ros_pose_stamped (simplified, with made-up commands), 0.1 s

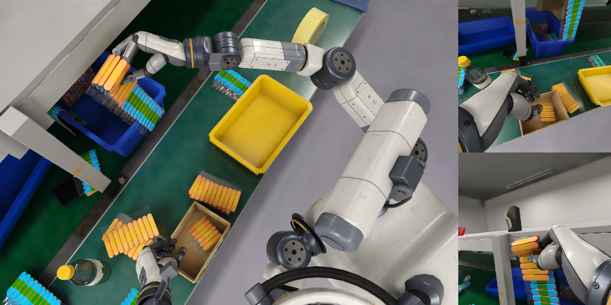R 530 261 1253, 7 92 -38, 73 21 65, 0, tips 15 40 124, 22 51 126, 4 54 125, -12 43 120, -27 49 109. L 222 380 1025, 6 -62 -79, -92 -33 19, 13, tips 15 -32 125, 21 -61 125, 4 -61 125, -13 -61 121, -27 -63 109. Camera 101 311 1796, 28 -21 -94, -61 -79 -1
right_pose: {position: {x: 0.5298, y: 0.2606, z: 1.2533}, orientation: {x: -0.352, y: -0.753, z: -0.520, w: 0.197}}
right_gripper: {position: 0.0000}
right_thumb: {thumb_x: 0.0149, thumb_y: 0.0400, thumb_z: 0.1242}
right_index: {index_x: 0.0216, index_y: 0.0511, index_z: 0.1259}
right_middle: {middle_x: 0.0045, middle_y: 0.0540, middle_z: 0.1249}
right_ring: {ring_x: -0.0118, ring_y: 0.0432, ring_z: 0.1197}
right_little: {little_x: -0.0274, little_y: 0.0493, little_z: 0.1092}
left_pose: {position: {x: 0.2223, y: 0.3795, z: 1.0248}, orientation: {x: 0.790, y: -0.518, z: 0.205, w: 0.256}}
left_gripper: {position: 0.0132}
left_thumb: {thumb_x: 0.0147, thumb_y: -0.0325, thumb_z: 0.1246}
left_index: {index_x: 0.0211, index_y: -0.0607, index_z: 0.1253}
left_middle: {middle_x: 0.0036, middle_y: -0.0606, middle_z: 0.1254}
left_ring: {ring_x: -0.0125, ring_y: -0.0614, ring_z: 0.1213}
left_little: {little_x: -0.0273, little_y: -0.0632, little_z: 0.1094}

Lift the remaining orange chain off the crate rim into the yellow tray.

right_pose: {position: {x: 0.5232, y: 0.2455, z: 1.2543}, orientation: {x: -0.351, y: -0.753, z: -0.520, w: 0.197}}
right_thumb: {thumb_x: 0.0203, thumb_y: 0.0671, thumb_z: 0.1115}
right_index: {index_x: 0.0188, index_y: 0.0305, index_z: 0.1160}
right_middle: {middle_x: 0.0046, middle_y: 0.0451, middle_z: 0.1200}
right_ring: {ring_x: -0.0118, ring_y: 0.0430, ring_z: 0.1196}
right_little: {little_x: -0.0280, little_y: 0.0494, little_z: 0.1091}
left_pose: {position: {x: 0.2223, y: 0.3794, z: 1.0249}, orientation: {x: 0.790, y: -0.518, z: 0.205, w: 0.256}}
left_gripper: {position: 0.0130}
left_thumb: {thumb_x: 0.0146, thumb_y: -0.0326, thumb_z: 0.1246}
left_index: {index_x: 0.0218, index_y: -0.0612, index_z: 0.1253}
left_middle: {middle_x: 0.0030, middle_y: -0.0603, middle_z: 0.1247}
left_ring: {ring_x: -0.0121, ring_y: -0.0613, ring_z: 0.1213}
left_little: {little_x: -0.0272, little_y: -0.0630, little_z: 0.1094}
